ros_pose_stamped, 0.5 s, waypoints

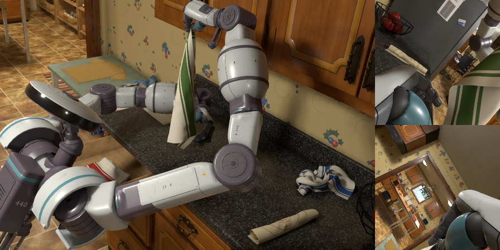R 623 -7 1536, 30 70 -64, -34 71 62, 0, tips 14 54 152, 30 58 154, 6 68 156. L 688 29 1066, -92 -19 -34, -20 98 0, 49, tips 21 -23 153, 30 -93 155, 5 -93 154. Base. Camera -305 -1171 1957, 55 68 -47, 79 -60 6
right_pose: {position: {x: 0.6233, y: -0.0074, z: 1.5364}, orientation: {x: -0.104, y: 0.901, z: 0.366, w: 0.209}}
right_gripper: {position: 0.0000}
right_thumb: {thumb_x: 0.0142, thumb_y: 0.0543, thumb_z: 0.1522}
right_index: {index_x: 0.0300, index_y: 0.0584, index_z: 0.1535}
right_middle: {middle_x: 0.0056, middle_y: 0.0681, middle_z: 0.1562}
left_pose: {position: {x: 0.6877, y: 0.0293, z: 1.0659}, orientation: {x: 0.084, y: -0.815, z: 0.057, w: 0.571}}
left_gripper: {position: 0.0494}
left_thumb: {thumb_x: 0.0214, thumb_y: -0.0231, thumb_z: 0.1531}
left_index: {index_x: 0.0296, index_y: -0.0929, index_z: 0.1547}
left_middle: {middle_x: 0.0054, middle_y: -0.0928, middle_z: 0.1543}
base: {forward: 0.0000, left: 0.0000, turn_left: 0.000}

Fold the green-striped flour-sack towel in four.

right_pose: {position: {x: 0.6235, y: -0.0067, z: 1.5369}, orientation: {x: -0.104, y: 0.901, z: 0.366, w: 0.208}}
right_thumb: {thumb_x: 0.0257, thumb_y: 0.0865, thumb_z: 0.1374}
right_index: {index_x: 0.0282, index_y: 0.0389, index_z: 0.1436}
right_middle: {middle_x: 0.0065, middle_y: 0.0534, middle_z: 0.1488}
left_pose: {position: {x: 0.6808, y: 0.0170, z: 1.0579}, orientation: {x: 0.088, y: -0.814, z: 0.059, w: 0.570}}
left_gripper: {position: 0.0599}
left_thumb: {thumb_x: 0.0213, thumb_y: -0.0190, thumb_z: 0.1531}
left_index: {index_x: 0.0296, index_y: -0.0971, index_z: 0.1547}
left_middle: {middle_x: 0.0054, middle_y: -0.0980, middle_z: 0.1544}
base: {forward: 0.0001, left: -0.0001, turn_left: 0.000}
